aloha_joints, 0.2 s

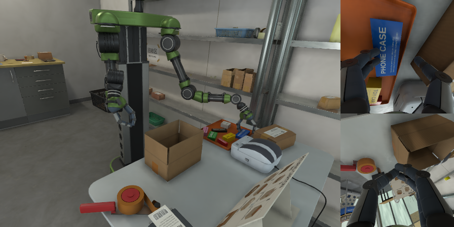R joints 13 4 134 -11 -106 -105, 509 -272 257, 45 38 -81, -20 92 32, 0, tips 0 -4 144, 12 3 146, -12 6 146. L joints 36 20 76 20 -48 154, 599 555 50, 19 6 -98, 94 30 19, 74, tips 0 46 145, 12 -45 147, -12 -45 147. Torso joints 558. Base. Camera 1298 -577 666, -76 52 -39, 55 84 4
[0.633, 0.349, 1.318, 0.348, -0.830, 2.695, 0.59, 0.000, 0.046, 0.145, 0.012, -0.045, 0.147, -0.012, -0.045, 0.147, 0.226, 0.073, 2.347, -0.195, -1.843, -1.838, 0.00, 0.000, -0.004, 0.144, 0.012, 0.003, 0.146, -0.012, 0.006, 0.146, 0.558, 0.000, 0.000, 0.000]

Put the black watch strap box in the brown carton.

[0.638, 0.323, 1.351, 0.350, -0.839, 2.693, 0.59, 0.000, 0.046, 0.145, 0.012, -0.045, 0.147, -0.012, -0.045, 0.147, 0.226, 0.073, 2.347, -0.195, -1.843, -1.838, 0.00, 0.000, -0.003, 0.144, 0.012, 0.002, 0.145, -0.012, 0.006, 0.146, 0.558, 0.000, 0.000, 0.000]
